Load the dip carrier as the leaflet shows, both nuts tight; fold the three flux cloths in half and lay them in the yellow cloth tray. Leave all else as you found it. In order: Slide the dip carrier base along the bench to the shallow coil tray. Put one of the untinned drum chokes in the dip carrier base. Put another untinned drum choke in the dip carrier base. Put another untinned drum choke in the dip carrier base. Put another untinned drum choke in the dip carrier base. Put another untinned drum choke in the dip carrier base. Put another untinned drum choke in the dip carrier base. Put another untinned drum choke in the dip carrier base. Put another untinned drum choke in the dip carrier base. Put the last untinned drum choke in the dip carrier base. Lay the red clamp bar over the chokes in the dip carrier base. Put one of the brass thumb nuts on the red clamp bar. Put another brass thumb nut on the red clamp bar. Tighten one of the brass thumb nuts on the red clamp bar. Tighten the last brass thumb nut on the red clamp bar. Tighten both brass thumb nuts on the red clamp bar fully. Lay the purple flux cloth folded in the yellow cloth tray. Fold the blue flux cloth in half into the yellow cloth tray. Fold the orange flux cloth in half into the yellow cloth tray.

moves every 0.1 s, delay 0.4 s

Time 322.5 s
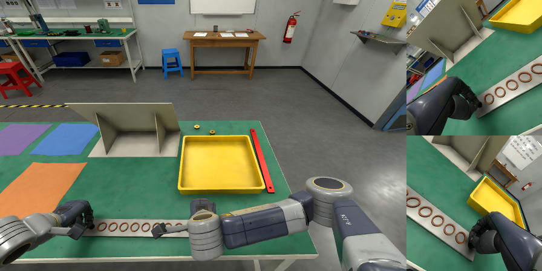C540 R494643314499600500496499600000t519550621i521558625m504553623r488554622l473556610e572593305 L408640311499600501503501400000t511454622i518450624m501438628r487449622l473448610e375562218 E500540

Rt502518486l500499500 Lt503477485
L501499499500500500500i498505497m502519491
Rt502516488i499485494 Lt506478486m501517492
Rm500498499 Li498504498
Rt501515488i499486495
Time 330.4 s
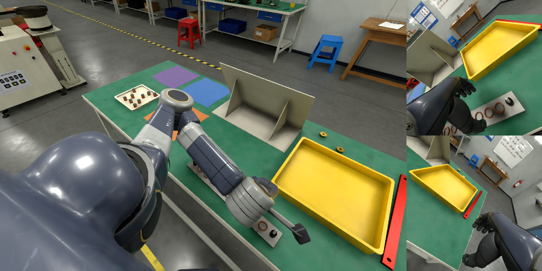C546 R601606239500600501566499575064t515507625i521586625m504587626r487587621l472589609e585579144 L541629305500600500434500425069t515495624i521411626m504411625r487411622l473409609e478572349 E543546

L496514496500503499500e499503499
L498515498500502500500
L499515499
L499513499
L499510500
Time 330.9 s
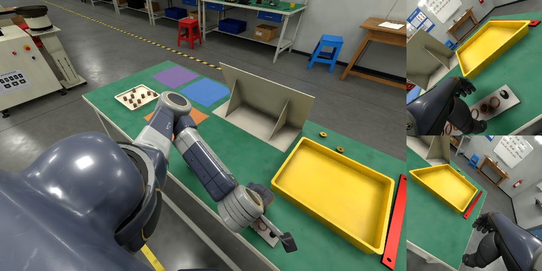C546 R601606239500600501566499575064t515507625i521586625m504587626r487587621l472589609e585579144 L539636304501600501429502430071t515496624i521410626m504410625r487410622l473408608e475574348 E543546

L499508500
L499505500
hold
hold
L499500500
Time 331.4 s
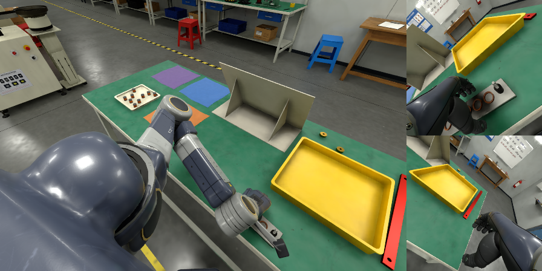C546 R601605239500600501566499575064t515507625i521586625m504587626r487587621l472589609e585579144 L539643303501600501428502431071t515496624i521410626m504410625r487410622l473408608e476577348 E543546

hold
Lt500494501i500503500m500504501r500504500l500504501
L499500499500500499500t500493501i500504500m500505501r500505500l500505501
Lt500494500i500504500m500505500r500505500l500505500
Lt500497500i500504500m500505500r500505500l500504500
L500500500t500497500i500504500m500505500r500505500l500504500
Lt500496500i500505500m500505500r500505500l500505500
